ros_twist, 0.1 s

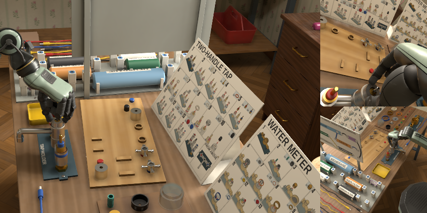R 456 144 134, 0 0 -100, 97 -25 0, 11, tips 14 35 148, 24 78 150, 8 53 77, -13 50 70. Base. Camera 619 -978 929, 10 83 -55, 99 -6 9

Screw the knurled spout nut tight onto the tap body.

twist: {linear: {x: -0.001, y: -0.005, z: 0.000}, angular: {x: 0.01, y: -0.01, z: -0.68}}
gripper: {position: 0.000}
thumb: {thumb_x: 0.011, thumb_y: 0.004, thumb_z: -0.003}
index: {index_x: 0.000, index_y: 0.000, index_z: 0.000}
middle: {middle_x: 0.000, middle_y: 0.000, middle_z: 0.000}
ring: {ring_x: 0.000, ring_y: 0.000, ring_z: 0.000}
cmd_vel: {linear: {x: 0.000, y: 0.000}, angular: {z: 0.00}}
